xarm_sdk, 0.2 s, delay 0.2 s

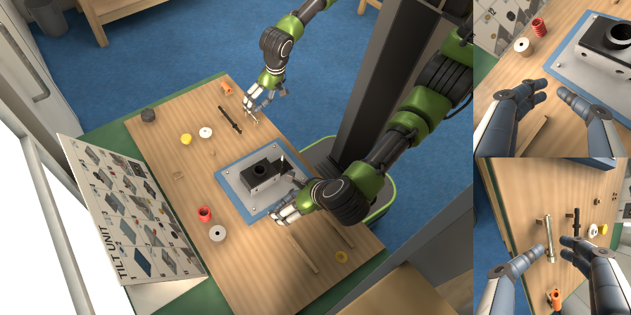R 373 -165 55, 60 0 -80, 80 1 60, 23, tips 0 -20 145, 12 19 147, -12 19 147. L 533 187 86, 52 -37 -77, -80 -54 -28, 14, tips 0 16 145, 12 -15 147, -12 -15 147. Base. Camera 793 457 886, -27 -49 -83, -85 53 -4
right.set_servo_cartesian([373.5, -164.9, 55.4, 143.1, 0.1, 90.4])
right.set_gripper_position(154)
right.move_thumb(0.0, -20.5, 145.4)
right.move_index(11.5, 19.5, 146.8)
right.move_middle(-11.5, 19.3, 146.8)
left.set_servo_cartesian([533.4, 187.2, 86.0, -160.1, -35.2, -67.8])
left.set_gripper_position(92)
left.move_thumb(0.0, 15.6, 145.4)
left.move_index(11.5, -15.2, 146.8)
left.move_middle(-11.5, -15.1, 147.0)
base.move(0.0, 0.0, 0.0)

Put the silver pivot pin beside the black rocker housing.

right.set_servo_cartesian([381.4, -164.9, 41.5, 143.0, 0.2, 90.4])
right.set_gripper_position(155)
right.move_thumb(0.0, -20.7, 145.4)
right.move_index(11.5, 19.7, 146.1)
right.move_middle(-11.5, 19.5, 146.1)
left.set_servo_cartesian([533.9, 187.2, 85.8, -160.2, -35.2, -67.7])
left.set_gripper_position(90)
left.move_thumb(0.0, 15.8, 145.5)
left.move_index(11.5, -15.1, 146.8)
left.move_middle(-11.5, -15.4, 147.1)
base.move(0.1, 0.1, 0.0)
